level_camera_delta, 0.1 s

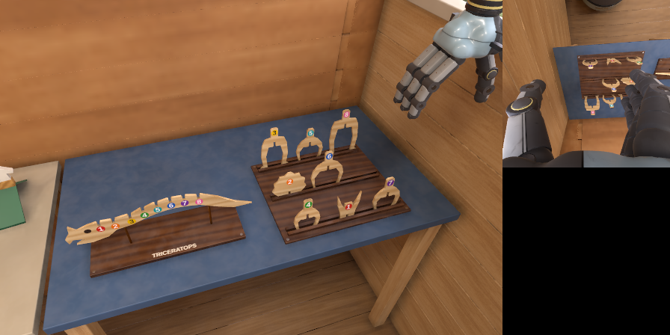R 408 394 641, 0 100 0, -98 0 -18, 149, tips 0 -88 177, 30 85 179, 0 85 179, -30 85 179. Camera 778, 0 68 73, 100 1 0

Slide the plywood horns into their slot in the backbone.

R493512500500504500482t500510499i500490499m500490499r500490499
